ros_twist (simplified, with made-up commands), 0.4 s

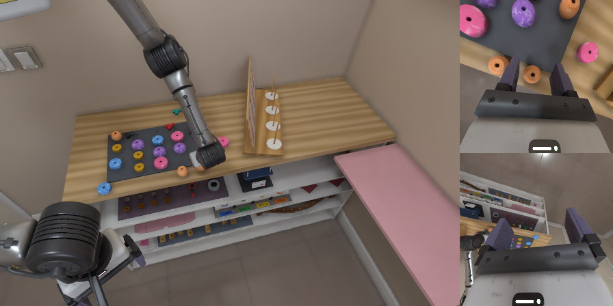R 506 -42 1175, 0 0 -100, 0 -100 0, 94. L 210 374 916, -66 18 -73, 24 97 3, 56. Base. Camera 746 16 1679, -46 45 -76, 69 73 1

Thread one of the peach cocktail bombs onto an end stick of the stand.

right_twist: {linear: {x: 0.000, y: 0.000, z: 0.000}, angular: {x: 0.00, y: 0.00, z: 0.00}}
right_gripper: {position: 0.094}
left_twist: {linear: {x: 0.001, y: 0.002, z: -0.094}, angular: {x: 0.03, y: 0.03, z: -0.10}}
left_gripper: {position: 0.056}
cmd_vel: {linear: {x: 0.000, y: 0.000}, angular: {z: 0.000}}
